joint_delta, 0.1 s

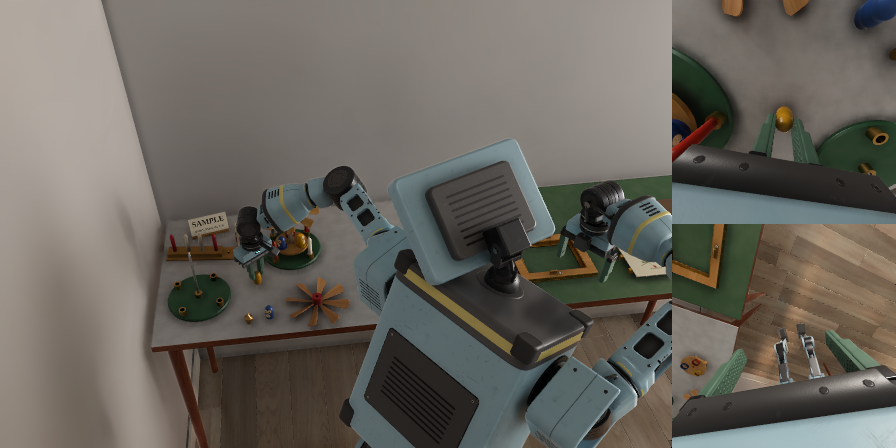R joints 137 12 -94 91 -67 91 -102, 449 0 316, 0 0 -100, 0 -100 0, 110. L joints 121 66 110 78 81 64 -49, -37 766 41, 0 1 -100, -100 -4 0, 23. Torso joints 438. Base. Camera -742 -507 1462, 48 59 -65, 76 -65 -3

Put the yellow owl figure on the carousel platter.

L501499498501501502500497 B500500500
